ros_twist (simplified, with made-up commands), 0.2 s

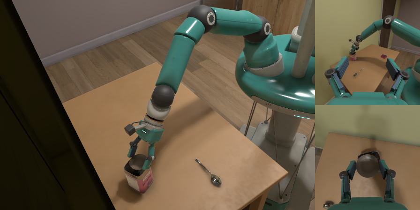R 727 -349 141, 58 -14 -80, -23 -97 0, 62. L 403 71 395, 26 -96 -7, -97 -25 -7, 96. Camera 1115 51 890, -58 -44 -68, -53 84 -10

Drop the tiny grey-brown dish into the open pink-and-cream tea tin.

right_twist: {linear: {x: 0.016, y: -0.029, z: -0.047}, angular: {x: -0.04, y: -0.01, z: 0.00}}
right_gripper: {position: 0.057}
left_twist: {linear: {x: 0.000, y: 0.000, z: 0.000}, angular: {x: 0.00, y: 0.00, z: 0.00}}
left_gripper: {position: 0.096}
